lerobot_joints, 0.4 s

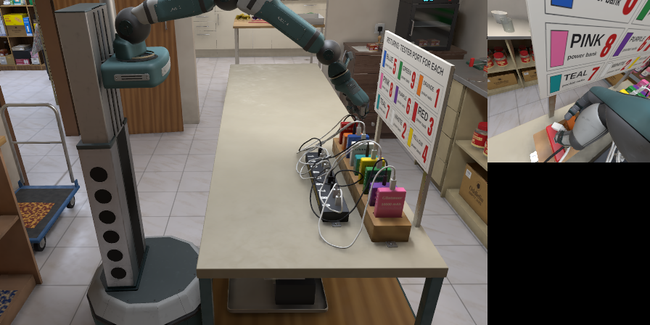R joints 14 67 57 26 51, 795 -148 166, 18 44 -88, 56 -78 -27, 15, tips 15 26 125, 15 68 126, 7 44 74. Torso joints 800. Base. Camera 371 -1413 639, 3 89 -45, 100 -4 -1
{"j1.pos": 14.1, "j2.pos": 66.9, "j3.pos": 57.3, "j4.pos": 25.9, "j5.pos": 50.9, "grip.pos": 16, "thumb_x.pos": 14.7, "thumb_y.pos": 25.7, "thumb_z.pos": 124.6, "index_x.pos": 15.2, "index_y.pos": 67.9, "index_z.pos": 125.9, "middle_x.pos": 6.5, "middle_y.pos": 43.6, "middle_z.pos": 74.3, "t1.pos": 800.3, "forward.pos": 0.0, "left.pos": 0.0, "turn_left.pos": 0.0}

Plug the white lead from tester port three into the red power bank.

{"j1.pos": 13.6, "j2.pos": 69.2, "j3.pos": 55.6, "j4.pos": 25.2, "j5.pos": 50.9, "grip.pos": 15, "thumb_x.pos": 14.9, "thumb_y.pos": 25.7, "thumb_z.pos": 124.6, "index_x.pos": 15.1, "index_y.pos": 67.7, "index_z.pos": 125.9, "middle_x.pos": 6.5, "middle_y.pos": 43.6, "middle_z.pos": 73.6, "t1.pos": 800.4, "forward.pos": 0.1, "left.pos": 0.0, "turn_left.pos": 0.0}
